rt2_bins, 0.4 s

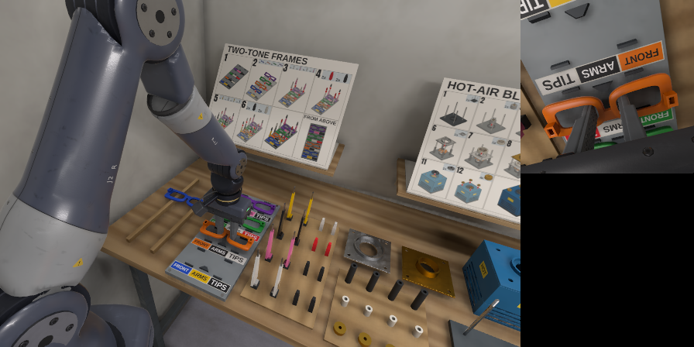R 357 -265 35, 1 0 -100, 56 83 0, 28. Camera -154 -221 568, 81 -19 -55, -18 -98 8

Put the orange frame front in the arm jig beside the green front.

0 128 128 126 128 128 128 202
